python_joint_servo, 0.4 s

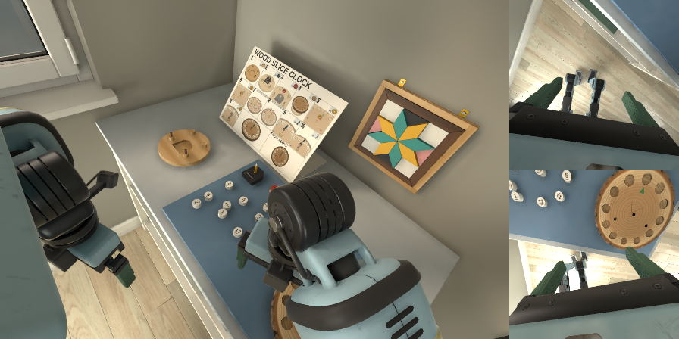R joints 154 55 -85 103 -68 112 -127, 477 -300 197, 0 0 -100, 0 -100 0, 110. L joints 148 10 -76 107 -65 100 -78, 369 -19 162, 0 0 -100, 0 -100 0, 110. Torso joints 225. Base. Camera 303 -290 624, 65 22 -73, 44 -89 12
right.servo_j([2.688, 0.960, -1.477, 1.801, -1.186, 1.954, -2.211])
right.gripper.move(0.110)
left.servo_j([2.583, 0.177, -1.323, 1.875, -1.142, 1.747, -1.362])
left.gripper.move(0.110)
torso.move(0.225)
base.move(0.000, 0.000, 0.000)

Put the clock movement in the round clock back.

right.servo_j([2.688, 0.956, -1.478, 1.798, -1.186, 1.954, -2.211])
left.servo_j([2.581, 0.179, -1.323, 1.874, -1.142, 1.747, -1.365])
base.move(0.058, 0.049, 0.008)
